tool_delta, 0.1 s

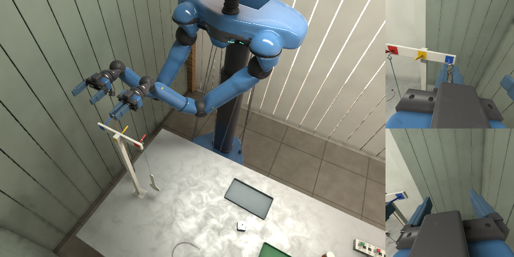R -471 747 762, -49 0 -87, -87 0 49, 94. L -317 752 659, -50 -1 -87, -87 0 50, 14. Base. Camera 1250, 0 79 62, 100 0 0

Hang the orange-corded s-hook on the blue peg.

R500500500 L499499507500500500486 B500500500
